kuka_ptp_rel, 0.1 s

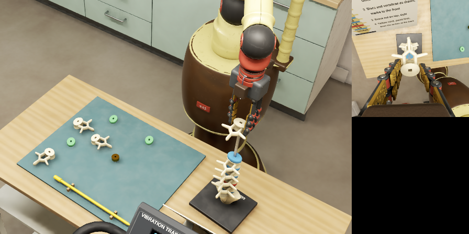R joints -30 14 13 83 0 71 35, 546 303 386, -1 -1 -100, -8 -100 1, 42. Torso joints 196. Base. Camera 1500 678 1417, -60 -37 -72, -57 82 5

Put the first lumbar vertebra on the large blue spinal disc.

PTP_REL {A1 0.00, A2 0.01, A3 0.18, A4 0.18, A5 0.00, A6 -0.38, A7 0.00}
GRIP(37.6)
